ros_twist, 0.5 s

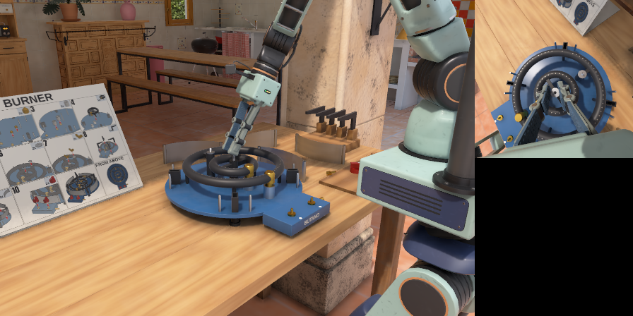R 433 213 139, 10 43 -90, 98 -22 1, 20. Base. Camera -341 820 462, 73 -59 -34, -63 -78 0

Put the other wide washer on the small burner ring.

twist: {linear: {x: 0.001, y: 0.000, z: -0.024}, angular: {x: 0.01, y: 0.04, z: 0.00}}
gripper: {position: 0.020}
cmd_vel: {linear: {x: 0.000, y: 0.000}, angular: {z: 0.000}}
